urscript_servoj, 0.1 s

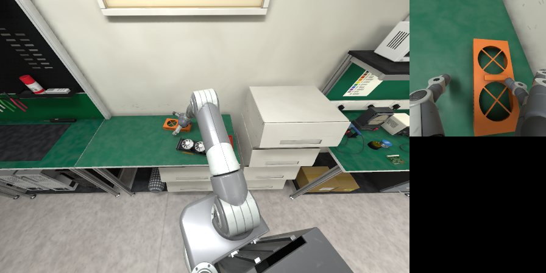R joints 7 63 -1 76 53 40 -36, 821 30 872, 42 44 -79, 81 -58 11, 122, tips 0 -74 176, 30 123 159, 0 72 177, -30 125 157. Torso joints 829. Camera 7 127 1693, 59 -25 -77, -39 -92 0
servoj([0.1258, 1.0915, -0.0222, 1.3246, 0.9309, 0.6987, -0.6343])
rq_move(50)
set_thumb([0.000, -0.074, 0.176])
set_index([0.030, 0.123, 0.159])
set_middle([0.000, 0.072, 0.177])
set_ring([-0.030, 0.125, 0.157])
set_torso([0.829])

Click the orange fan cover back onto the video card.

servoj([0.1228, 1.1318, -0.0260, 1.2915, 0.9190, 0.7112, -0.6202])
rq_move(71)
set_thumb([0.000, -0.067, 0.176])
set_index([0.030, 0.125, 0.157])
set_middle([0.000, 0.063, 0.178])
